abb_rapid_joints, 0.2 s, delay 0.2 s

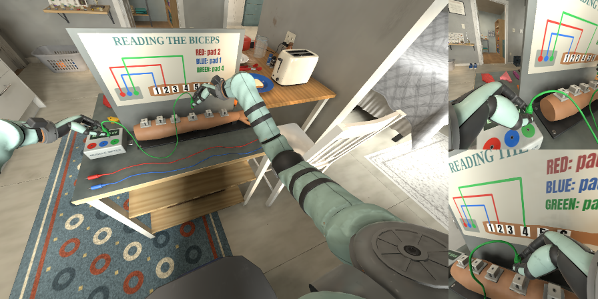R joints 61 27 -4 76 81 -80 59, 696 -124 151, 0 76 -65, 100 -1 0, 1, tips 12 30 104, 13 49 106, 6 38 53. L joints 58 48 -25 71 110 -61 36, 676 194 100, -8 -76 -64, -99 11 0, 1, tips 12 -30 104, 13 -49 106, 5 -38 52. Torso joints 164. Base. Camera 194 -31 491, 57 -28 -77, -35 -93 8
T_ROB_R: MoveAbsJ [60.7,27.5,-4.0,76.3,80.6,-79.6,58.8], vmax, fine, tool0;
T_ROB_R: g_MoveTo 0.8;
T_ROB_R: Set_thumb [12.1,30.1,104.2];
T_ROB_R: Set_index [13.1,49.1,106.3];
T_ROB_R: Set_middle [5.5,38.0,52.6];
T_ROB_L: MoveAbsJ [57.8,47.9,-24.7,70.6,110.5,-61.4,36.1], vmax, fine, tool0;
T_ROB_L: g_MoveTo 1.0;
T_ROB_L: Set_thumb [11.8,-29.8,104.3];
T_ROB_L: Set_index [13.2,-48.9,105.8];
T_ROB_L: Set_middle [5.4,-37.8,52.5];
Set_torso [163.7];
Set_base [0.0,0.0,0.0];

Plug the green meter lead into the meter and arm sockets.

T_ROB_R: MoveAbsJ [60.6,27.4,-4.1,76.3,80.2,-79.4,58.8], vmax, fine, tool0;
T_ROB_R: g_MoveTo 0.0;
T_ROB_R: Set_thumb [14.1,42.1,100.8];
T_ROB_R: Set_index [15.0,38.1,102.3];
T_ROB_R: Set_middle [5.5,37.5,52.8];
T_ROB_L: MoveAbsJ [57.7,48.0,-24.8,70.8,110.1,-61.2,36.3], vmax, fine, tool0;
T_ROB_L: g_MoveTo 0.0;
T_ROB_L: Set_thumb [15.2,-40.7,101.4];
T_ROB_L: Set_index [14.2,-38.9,102.8];
T_ROB_L: Set_middle [5.4,-37.9,52.4];
Set_base [0.1,-0.1,0.0];
